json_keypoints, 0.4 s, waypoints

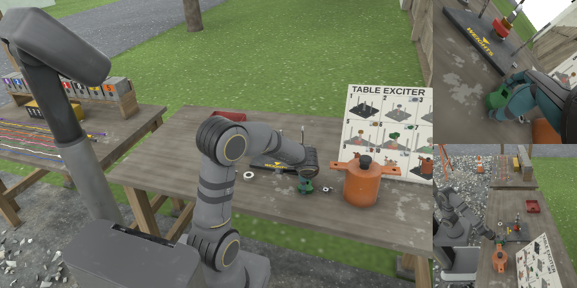R 451 -144 833, 0 0 -100, 100 2 0, 49, tips 13 7 105, 20 69 105, 6 69 105. Base. Camera -334 -270 1532, 73 41 -54, 41 -90 -13
{"arm": {"points": [450.8, -143.8, 953.0, 416.4, -144.3, 832.9, 485.7, -143.2, 833.1], "thumb": [12.9, 7.1, 104.7], "index": [20.1, 69.0, 105.1], "middle": [5.8, 69.0, 105.2]}, "base": [0.0, 0.0, 0.000]}

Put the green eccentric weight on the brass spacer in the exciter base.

{"arm": {"points": [460.3, -135.6, 999.7, 433.4, -136.0, 879.7, 487.8, -135.1, 879.8], "thumb": [14.0, 32.8, 100.7], "index": [18.9, 55.4, 103.5], "middle": [5.4, 55.9, 102.4]}, "base": [0.1, 0.0, 0.000]}
